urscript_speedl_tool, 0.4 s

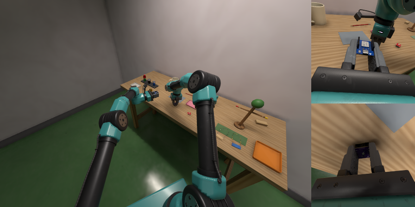R 185 634 754, 0 100 -1, 99 0 11, 25. L 10 538 763, 93 -1 36, 36 0 -93, 25. Camera 660, 0 65 76, 100 0 0

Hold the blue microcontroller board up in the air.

speedl(in_tool([0.000, 0.000, 0.008, 0.00, 0.00, -0.01]), a=5) # right
rq_move(255) # right
speedl(in_tool([0.000, 0.000, 0.000, 0.00, 0.00, 0.00]), a=5) # left
rq_move(254) # left
